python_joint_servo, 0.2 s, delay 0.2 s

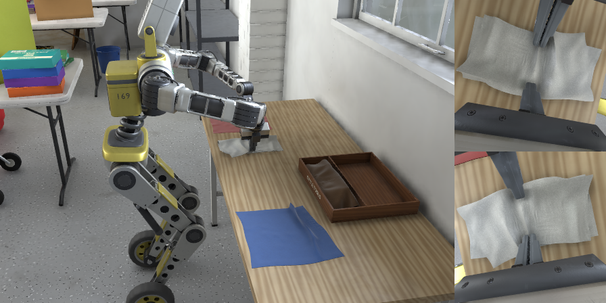R joints 82 27 -106 97 -93 52 -21, 419 -16 17, 0 34 -94, 100 0 0, 2. L joints 70 40 -91 102 82 -62 -30, 418 81 17, 0 -34 -94, -100 0 0, 0. Torso joints 320. Base. Camera 54 -1626 866, 14 87 -47, 99 -16 0
right.servo_j([1.427, 0.474, -1.854, 1.696, -1.623, 0.913, -0.358])
right.gripper.move(0.002)
left.servo_j([1.216, 0.693, -1.583, 1.776, 1.424, -1.088, -0.517])
left.gripper.move(0.000)
torso.move(0.320)
base.move(0.000, 0.000, 0.000)

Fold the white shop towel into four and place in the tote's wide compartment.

right.servo_j([1.425, 0.473, -1.858, 1.697, -1.628, 0.915, -0.353])
right.gripper.move(0.026)
left.servo_j([1.220, 0.696, -1.580, 1.782, 1.427, -1.093, -0.514])
left.gripper.move(0.026)
